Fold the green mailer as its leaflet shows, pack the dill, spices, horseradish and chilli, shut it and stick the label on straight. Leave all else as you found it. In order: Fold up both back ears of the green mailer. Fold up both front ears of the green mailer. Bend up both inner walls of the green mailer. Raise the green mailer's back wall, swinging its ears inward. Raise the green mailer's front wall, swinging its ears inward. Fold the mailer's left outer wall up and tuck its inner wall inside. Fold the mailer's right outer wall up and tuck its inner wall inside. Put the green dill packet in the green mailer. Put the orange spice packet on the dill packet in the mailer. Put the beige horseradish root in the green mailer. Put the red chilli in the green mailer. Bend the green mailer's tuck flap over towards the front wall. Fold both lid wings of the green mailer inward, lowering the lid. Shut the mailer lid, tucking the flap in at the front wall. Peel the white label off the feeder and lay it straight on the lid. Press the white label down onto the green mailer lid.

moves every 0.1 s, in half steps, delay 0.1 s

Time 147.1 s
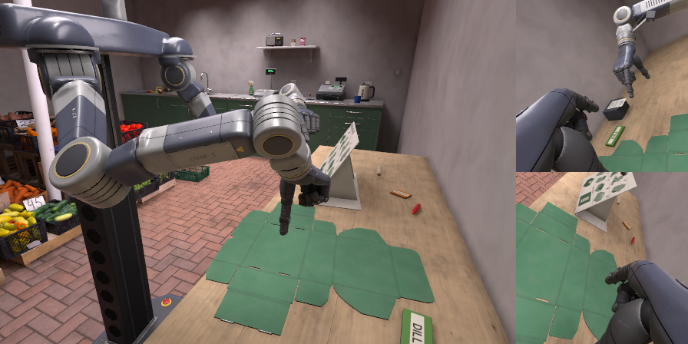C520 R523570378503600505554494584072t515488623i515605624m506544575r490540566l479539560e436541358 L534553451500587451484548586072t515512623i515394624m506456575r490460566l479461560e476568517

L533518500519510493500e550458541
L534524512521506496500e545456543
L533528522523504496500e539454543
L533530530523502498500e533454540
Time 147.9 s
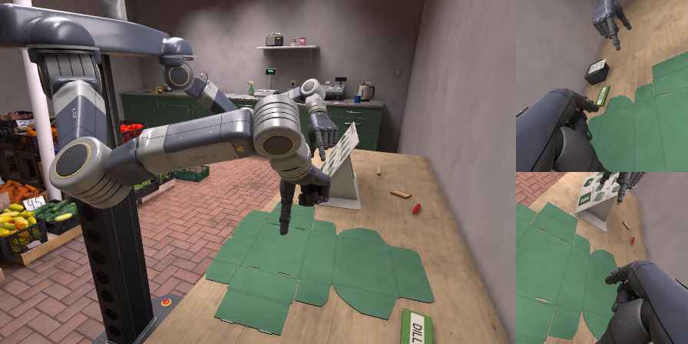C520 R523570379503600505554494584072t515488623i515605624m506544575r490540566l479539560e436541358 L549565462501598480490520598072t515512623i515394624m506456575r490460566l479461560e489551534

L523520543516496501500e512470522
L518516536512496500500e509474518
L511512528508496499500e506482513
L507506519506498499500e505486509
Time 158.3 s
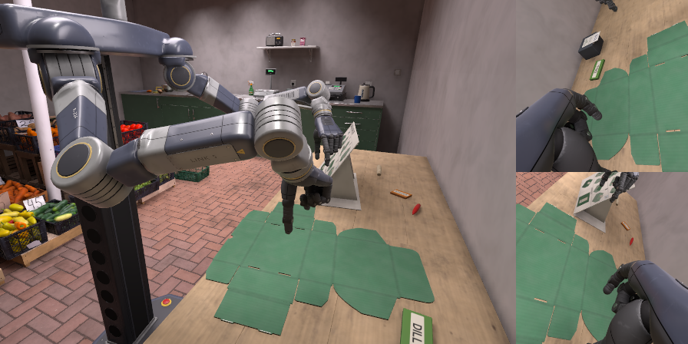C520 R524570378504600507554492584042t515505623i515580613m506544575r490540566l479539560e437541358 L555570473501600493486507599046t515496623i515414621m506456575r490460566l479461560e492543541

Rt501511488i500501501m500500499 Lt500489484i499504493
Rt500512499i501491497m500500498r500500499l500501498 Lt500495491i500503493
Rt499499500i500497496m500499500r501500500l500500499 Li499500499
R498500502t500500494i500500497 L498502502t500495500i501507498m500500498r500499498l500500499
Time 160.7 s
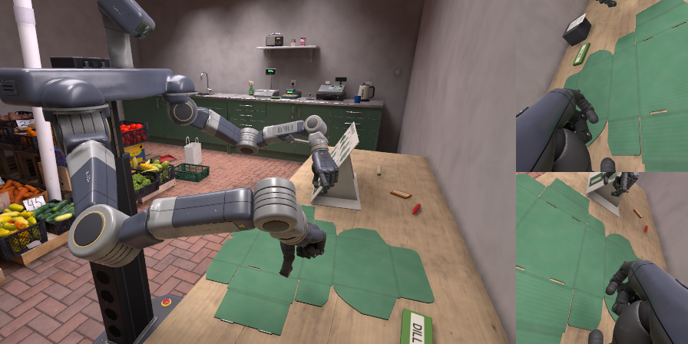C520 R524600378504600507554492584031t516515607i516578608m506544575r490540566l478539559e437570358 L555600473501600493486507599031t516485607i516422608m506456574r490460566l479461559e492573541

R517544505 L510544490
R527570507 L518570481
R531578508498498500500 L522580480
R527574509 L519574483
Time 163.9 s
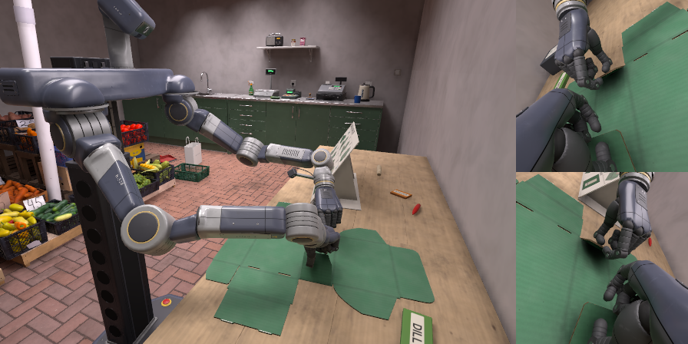C520 R542621410512598519553478582013t517528604i518567605m506544570r490540562l479540556e448579376 L551621437499597478504522597003t517465602i519439602m506456570r490460562l479460556e493580519

R498508500502500498500t500494502i499505502m500500501r500500501l500500501 L498510500498500500500t500506503i499494504m500500501r500500501l500500501
R495476491493500505500t499491502i499508501m500500504r500500502 L504476511508500499500t497514506i497486504m500501503r500499503l500501502
R494444479484500509500t498491502i499509501m500500505r500499503l500500502 L508444522516500499500t497518505i498484503m500500505r500500504l500501504
R480434464482500511500t498492501r500500502l500500502 L503434539521500498500t498515502l500500502
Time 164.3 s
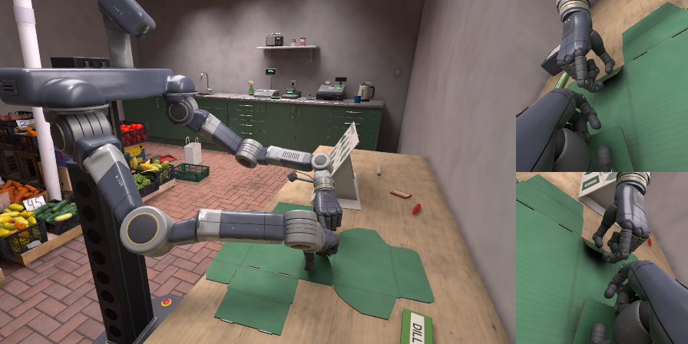C520 R542620409510598516553481583023t516520606i516574607m506544572r490540563l478540557e448579375 L551620439499598480504520598016t516474607i517430607m506457571r491459563l479461557e493579519

R452450451486500508500t500496500r500500502 L490450567518500499500t499509499i499495500r499500502l500500502
R429474445491500505500t501499500l500500502e451504455 L474472587512500500500t500502499e489502563
R416486448495500505500 L462488591r500500501e473516572
R407496461 L450496585504500501500t501499500
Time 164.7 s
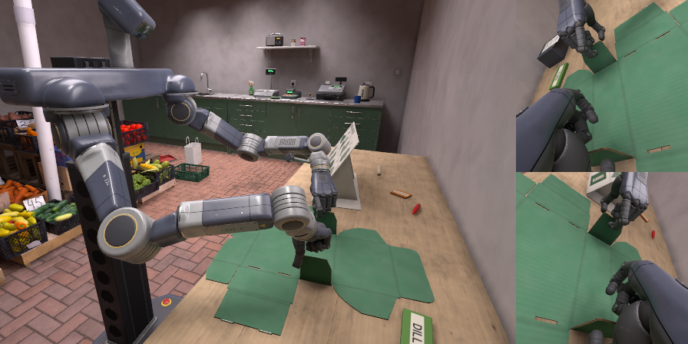C520 R528610396505600507554492584031t516515607i516578608m506544574r490540566l478540559e439577364 L547610457500600491504509600031t515485607i516422607m506456574r490460566l479461560e492577533

R402508479498498502500l501499500 L436508574
R399518494 L424518564502502500500
R397526506500500502500 L415524558
R396528512e412550515 L409528553e420550539
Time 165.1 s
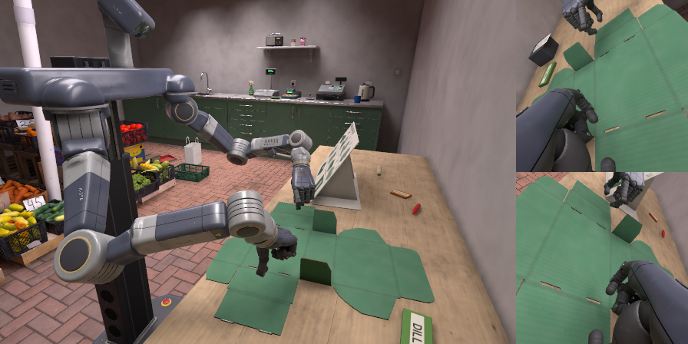C520 R509613393504600505554493584031t516515607i516578608m506544574r490540566l479539559e425584362 L534613470500600493504507600031t516484607i516422607m506456574r490460566l479461560e482585542

R396528514e413546523 L408528551e413548531
R404530513e419544534 L414530548e412546517
R421534512 L428534538e418540504
R446530509 L449530525
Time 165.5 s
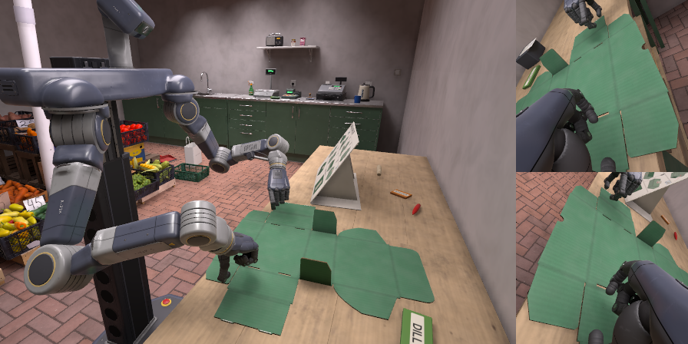C520 R486620396504600505554493584031t516515607i516578608m506544574r490540566l479539559e401598370 L513620481500600493504507600031t516484607i516422607m506456574r490460566l479461560e457598549

R475516504 L476516512
R494504501
hold
hold
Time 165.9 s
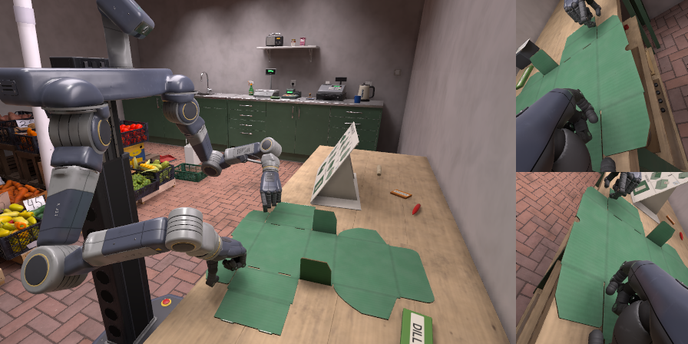C520 R483623396504600506554493584031t516515607i516578608m506544574r490540566l479539559e398599373 L510622483500600493504507600031t516484607i516422607m506456574r490460566l479461560e453600548

hold
R497520504 L496520499
R499538508 L493538495
R501528516 L493528484
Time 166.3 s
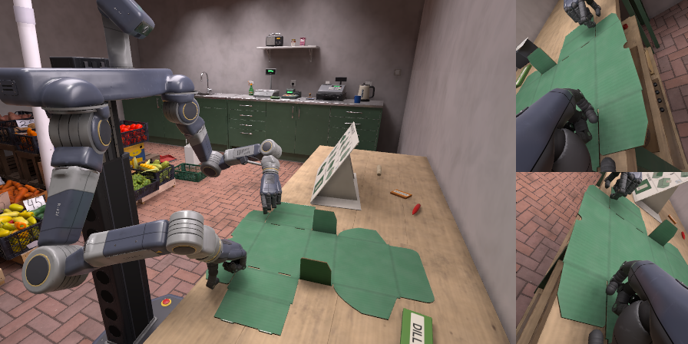C520 R483627397503600506554493584031t516515607i516578608m506544574r490540566l479539559e397601375 L509627482500600493504507600031t516484607i516422607m506456574r490460566l479461560e451602547

R504504521 L491506480
R505490519 L493490484
R502476511 L495476491
R502462513 L494462489
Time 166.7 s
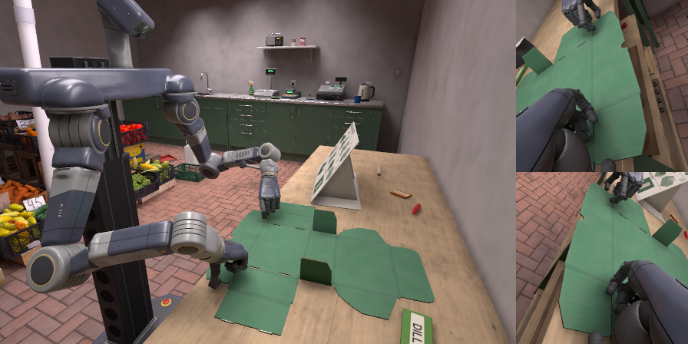C520 R483626399503600505554494584032t515514608i516578608m506544574r490540566l479539559e398601376 L509626480500600494504506600032t516486608i516422607m506456574r490460566l479461560e452602546

R503456519 L491456482
R507450530t501503498 L487452471t501497498
R511450543 L483450458
R515458555t502504498 L479456446e540484495
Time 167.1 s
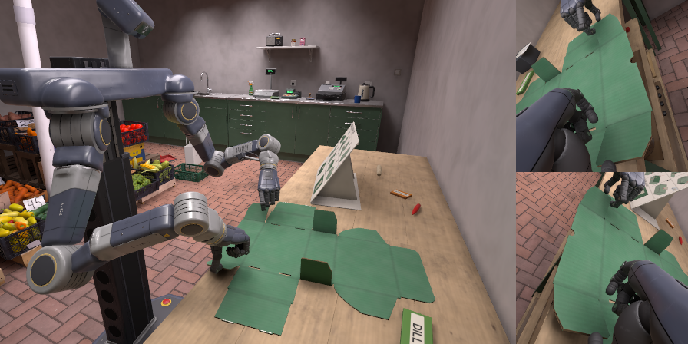C520 R485615404503600505554494584033t515513608i516578608m506544574r490540566l479539559e404598371 L507615475500600494504506600033t515487608i516422607m506456574r490460566l479461560e458599547

R517470562t501503499 L478468439t501496499i500501500e536488490
R519490564504500499500t501505499i500497499m500500499r500500499 L477490437496500501500t501495500i501503500m500500499r500500499l500500499e524500482
R519508562507500497500t501505500i500495499m500500497r500501498l500501498 L481508438494500501500t501495499i501505499m500500497r500500497l500500498e506510477
R519528554509500495500t501505500i501494499r500500497 L483526446489500502500t501495500i501506499l501500497e486520475
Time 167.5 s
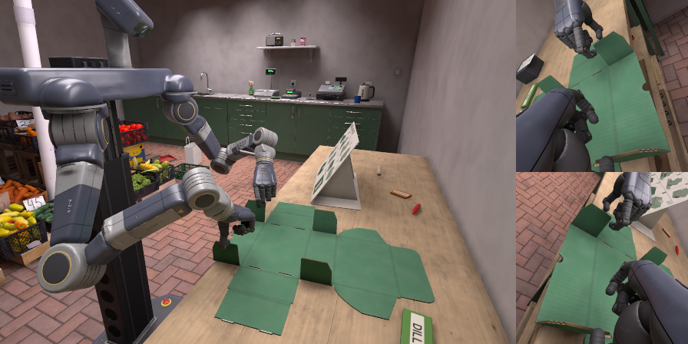C520 R488609415504600505554493584027t515518606i516577607m506544573r490540565l479539559e410596370 L503609464500600493504507600027t515482606i516424607m506456573r490460566l478461559e465597545

R517532544514500492500t501505499i501494499m500500497r500500497l500500498 L486532455486498501500t501494499i501506499m500500497r500500497
R506532534514500490500t501506499i501495499r500501498l500500498 L485534469484500501500t501494499i501505499m500500498r500499498l500499498
R500538524514500488500t501503499i500498500e466526541 L485540479482500499500t501498499i500502500
R501542518514500488500e464524542 L488542486482500499500t500499500
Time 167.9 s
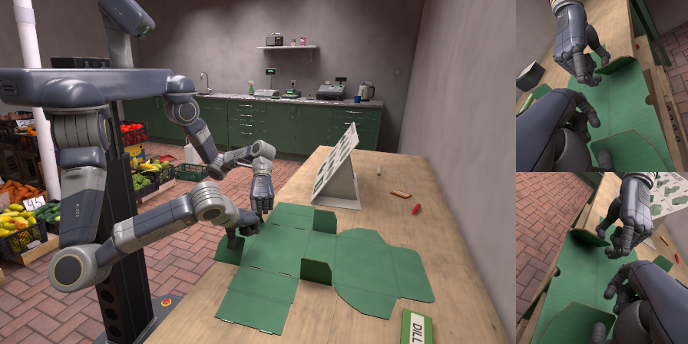C520 R491619425510598516553481583017t516525605i517570606m506544570r490541562l479540556e406603379 L501619454499598481504519598017t517475605i518431606m506456570r490459562l479460556e456603539

R502538513512500492500i500500501e473520538 L494536491486500500500t500499501i499501501
R500512502502500498500t500498501i500502500m500500501r500499501l500500501e494504509 L500510500498500502500t500501501i500499501m500500501r500500501l501500501
R497478491493500505500t499494502i499505501m500500503r500500502l500500502 L505480509508500499500t499506502i499494501m500500503r500500502l501501502
R494450477484500509500t497491502i499508501m500500504l501499503 L508450522516500499500t498510502i499491501m500500504r500501503l500501503
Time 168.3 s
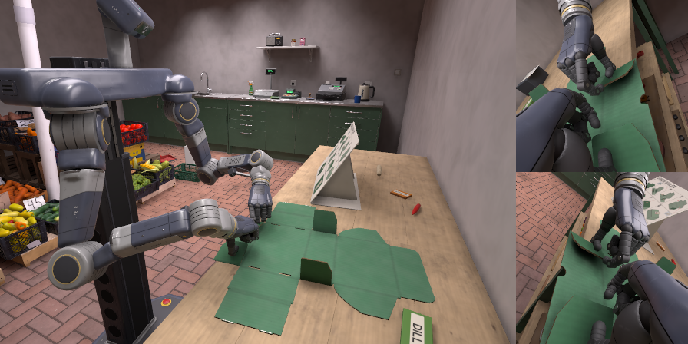C520 R492621426511598518552478583020t517523606i517572607m506544571r490541563l478539557e404604381 L501621454499598478504522598019t517476606i517429607m506456571r490459563l479460557e453605538

R491436462482500511500t499492502r500500502 L514436535522500500500t498509501r500501503
R491448435486500510500t500495500r500500502l500500502 L533448557518500499500t500505500m500500502l500500502
R495470412491500506500t501499500 L550468574511500498500
R500482398r500499501e495470459 L559482582t501500500i500499500e520470536
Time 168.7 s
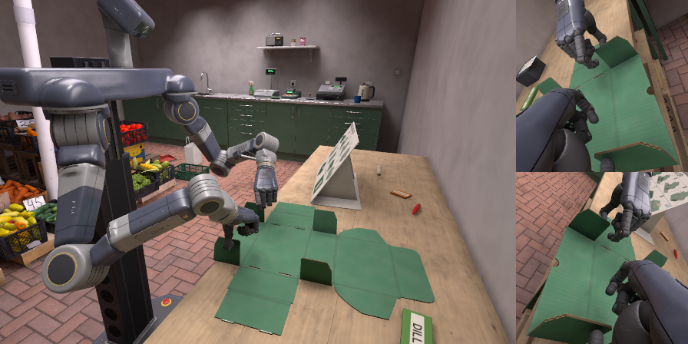C520 R490611414505600508553490584031t516515607i516578608m506544574r490541565l479539559e410598372 L506611463500600490504510599031t515485607i516422608m506456574r491460566l479461559e464598543

R502488397498500502500 L561490582504500501500
R508500398498500502500 L567500579
R516512399498500502500 L573510572
R522520400 L575520568
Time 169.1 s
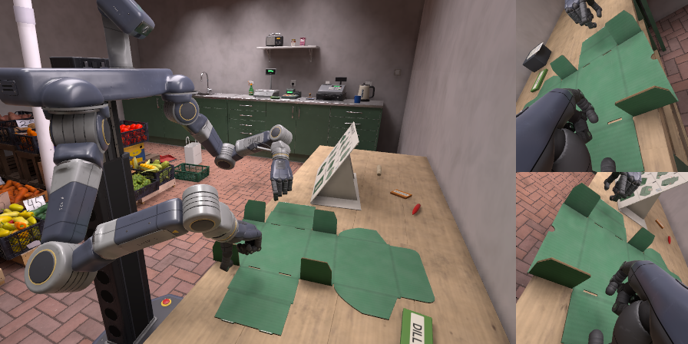C520 R492610391504600506553493584030t516516607i516578608m506544574r490540566l478539560e409592364 L521610481499600492504508600031t516485607i516422608m506456574r490460566l479461560e468592550

R522524400 L578524567
R521526402e521468475 L578526565502500498500
R522524408e523466476 L570524561
R512514443 L542514538
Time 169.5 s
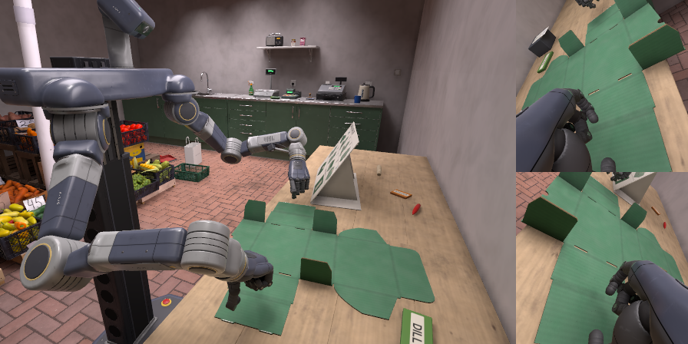C520 R498616367503600506553493584030t516516607i516578608m506544574r490540566l478539560e414584358 L540616498499600493504507600031t516485607i516422608m506456574r490460566l479461560e475585552

L512504512
hold
hold
R502524500 L498524498
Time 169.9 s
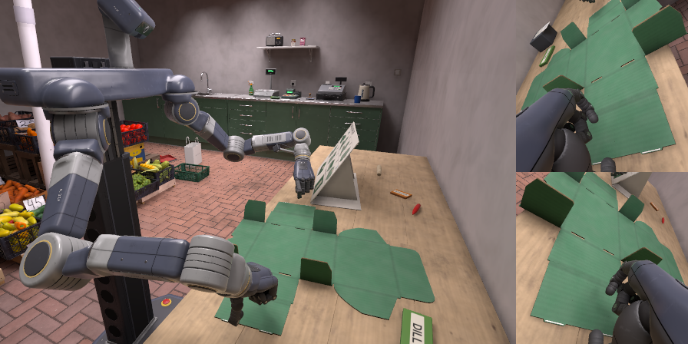C520 R499616365504600506553493584030t516516607i516578608m506544574r490540566l478539560e414583357 L541616499500600493504507600031t516485607i516422608m506456574r490460566l479461560e476584552

R506550501 L503550496
R506554503 L503554494e495510491
R505542507 L499544492e497506493
R505522515 L493522484
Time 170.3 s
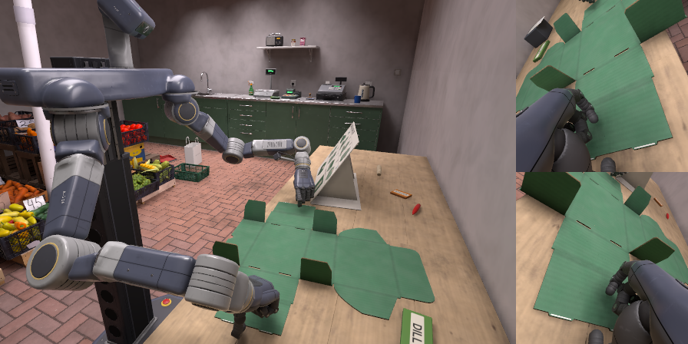C520 R500627365503600506553493584030t516516607i516578608m506544574r490540566l478539560e415586360 L542627498499600493504507600031t516485607i516422608m506456574r490460566l479461560e475586550

R504502521 L489502480
R503488519 L493488484
R502474511 L497474491
R502462511 L496462489
